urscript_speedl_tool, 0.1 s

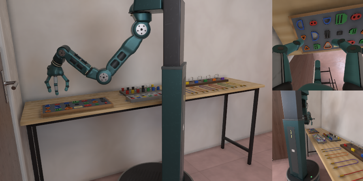R -481 295 1275, -1 100 0, 97 1 -25, 90, tips 0 -53 153, 46 27 153, -46 26 153. Base. Camera 426, -1 24 97, 100 3 0

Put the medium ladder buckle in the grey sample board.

halt
